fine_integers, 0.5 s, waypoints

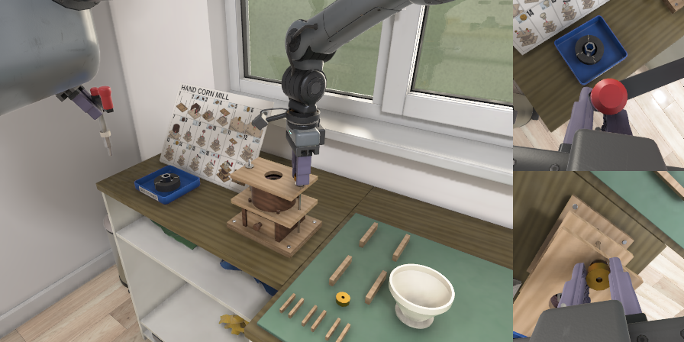R 401 -329 958, 0 0 -100, -89 -45 0, 25. L 453 239 1044, 23 -52 -82, -91 -42 0, 15. Base. Camera -299 -462 1366, 83 28 -49, 30 -95 -3
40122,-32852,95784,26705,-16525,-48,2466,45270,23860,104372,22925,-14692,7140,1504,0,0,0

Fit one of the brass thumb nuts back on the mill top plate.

40156,-32753,95392,25572,-18247,-28,9,45286,23891,104493,22900,-14671,7163,0,2,2,-1
